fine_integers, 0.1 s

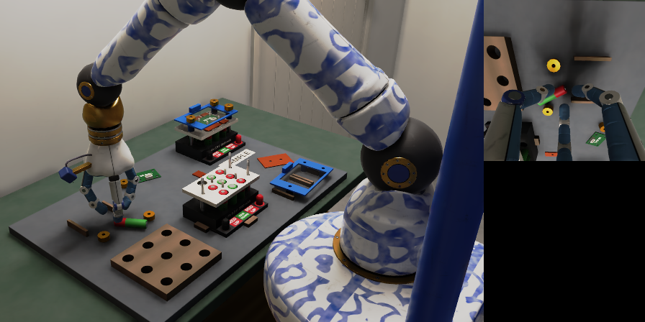R 539 145 58, -1 1 -100, 87 -49 -1, 32, tips 0 -26 146, 20 11 145, -20 11 146. Base. Camera -161 666 630, 53 -70 -48, -79 -61 2
53870,14512,5777,-27004,-15893,60,3163,0,-2620,14575,1953,1099,14538,-1974,1147,14555,0,0,0

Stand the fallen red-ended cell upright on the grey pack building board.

53875,14542,4439,-26868,-16276,117,3509,0,-2705,14633,2153,1274,14619,-2185,1217,14637,-11,3,0
